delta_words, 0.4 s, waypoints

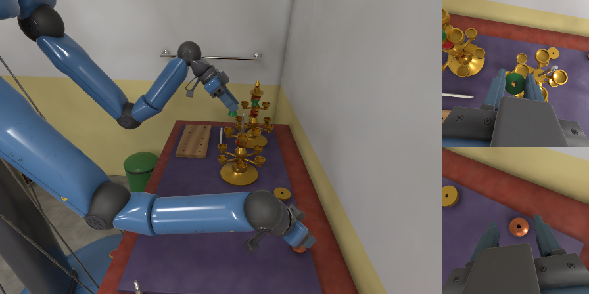R 212 512 405, 56 74 37, 55 0 -84, 58. L 52 330 795, 66 75 -5, -8 1 -100, 33. Base. Camera 596, 1 54 84, 100 -2 0

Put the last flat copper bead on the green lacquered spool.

R right 0 L right 31 up 49 near 69 ccw 2 close 33 B500500500
